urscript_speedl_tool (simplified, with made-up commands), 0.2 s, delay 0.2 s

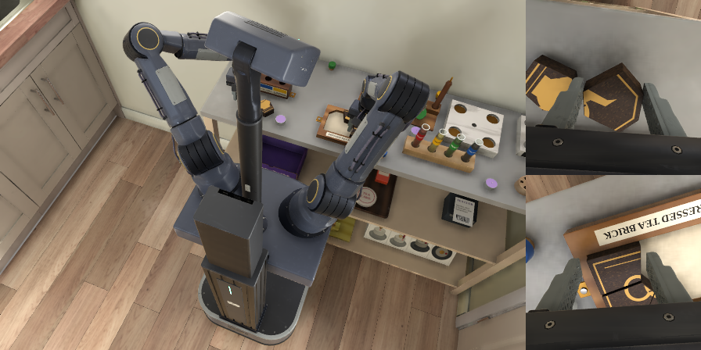R 349 1088 826, 0 100 0, -84 0 54, 64. L -59 1079 970, 0 100 0, -95 0 32, 57. Base. Camera 2045, 1 86 51, 100 -1 0

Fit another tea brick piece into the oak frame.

right: speedl(in_tool([0.146, -0.119, -0.183, 0.00, 0.00, 0.00]), a=5)
right: rq_move(0)
left: speedl(in_tool([-0.076, -0.264, -0.009, 0.00, 0.02, 0.76]), a=5)
left: rq_move(137)
set_base([0.000, 0.000, 0.00])
